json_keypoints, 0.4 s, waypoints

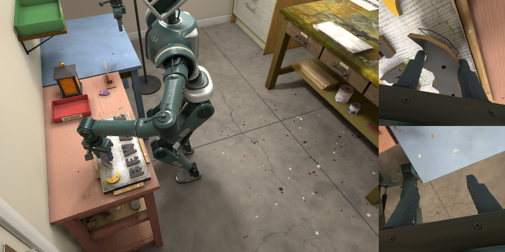R 285 -389 228, 0 0 -100, -1 -100 0, 70. L 407 440 64, -9 -5 -99, 89 -44 -6, 49. Base. Camera 190 1178 1027, -14 -65 -74, -98 20 1
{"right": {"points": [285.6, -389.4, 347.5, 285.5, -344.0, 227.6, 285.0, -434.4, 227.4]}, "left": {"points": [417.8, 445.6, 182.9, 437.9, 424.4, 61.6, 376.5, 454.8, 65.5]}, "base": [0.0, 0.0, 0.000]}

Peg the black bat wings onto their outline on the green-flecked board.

{"right": {"points": [285.4, -389.6, 347.0, 285.3, -344.2, 227.1, 284.8, -434.6, 227.0]}, "left": {"points": [417.3, 444.8, 169.0, 433.6, 426.5, 47.9, 380.8, 452.7, 51.2]}, "base": [0.0, -0.1, 0.000]}
